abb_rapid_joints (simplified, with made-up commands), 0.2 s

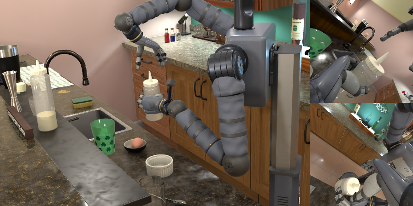R joints 125 -5 -116 70 -38 115 14, 440 1 1304, 0 0 -100, -64 -77 0, 93, tips 15 -7 124, 21 101 125, 4 101 125, -12 102 122, -28 101 104. L joints -11 11 -22 134 16 -34 78, 441 6 1171, 34 -93 -10, -94 -35 0, 54, tips 15 -9 124, 20 -77 125, 4 -79 126, -13 -84 122, -27 -90 109. Torso joints 865. Camera -249 1599 1748, 37 -87 -33, -93 -37 -7
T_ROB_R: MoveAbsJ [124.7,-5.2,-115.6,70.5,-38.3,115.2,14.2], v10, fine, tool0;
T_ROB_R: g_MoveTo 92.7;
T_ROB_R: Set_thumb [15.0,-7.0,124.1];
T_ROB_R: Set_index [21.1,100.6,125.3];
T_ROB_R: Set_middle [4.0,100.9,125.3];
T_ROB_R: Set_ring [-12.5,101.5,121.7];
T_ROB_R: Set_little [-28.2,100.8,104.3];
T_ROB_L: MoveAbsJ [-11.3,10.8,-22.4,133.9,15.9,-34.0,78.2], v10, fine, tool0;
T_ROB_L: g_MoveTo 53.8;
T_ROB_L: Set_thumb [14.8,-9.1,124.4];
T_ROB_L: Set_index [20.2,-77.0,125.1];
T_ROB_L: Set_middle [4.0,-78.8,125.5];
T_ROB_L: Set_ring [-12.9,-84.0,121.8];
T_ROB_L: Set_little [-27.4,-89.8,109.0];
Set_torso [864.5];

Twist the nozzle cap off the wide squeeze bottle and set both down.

T_ROB_R: MoveAbsJ [123.8,-5.0,-114.9,71.1,-39.1,114.8,15.1], v30, fine, tool0;
T_ROB_R: g_MoveTo 90.3;
T_ROB_R: Set_thumb [14.9,-4.0,124.1];
T_ROB_R: Set_index [21.1,98.1,125.2];
T_ROB_R: Set_middle [4.0,98.3,125.3];
T_ROB_R: Set_ring [-12.5,98.9,121.7];
T_ROB_R: Set_little [-28.2,98.8,105.4];
T_ROB_L: MoveAbsJ [-11.3,10.7,-22.4,134.2,15.7,-34.7,78.2], v10, fine, tool0;
T_ROB_L: g_MoveTo 39.4;
T_ROB_L: Set_thumb [17.5,-38.0,119.4];
T_ROB_L: Set_index [20.2,-61.1,122.2];
T_ROB_L: Set_middle [4.6,-69.3,123.5];
T_ROB_L: Set_ring [-12.6,-80.7,121.7];
T_ROB_L: Set_little [-27.4,-89.4,109.1];
